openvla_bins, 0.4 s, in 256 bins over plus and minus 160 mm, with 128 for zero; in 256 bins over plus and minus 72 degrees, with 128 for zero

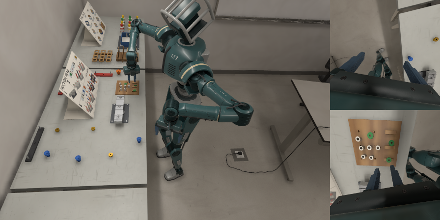R -243 -217 1579, -8 69 72, 94 -19 29, 30. L 15 134 1094, -8 69 72, -93 -30 19, 110. Base. Camera 1970, 7 -69 -72

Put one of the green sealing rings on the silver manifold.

134 145 148 126 145 145 69 128 128 128 128 128 128 255 128 128 128
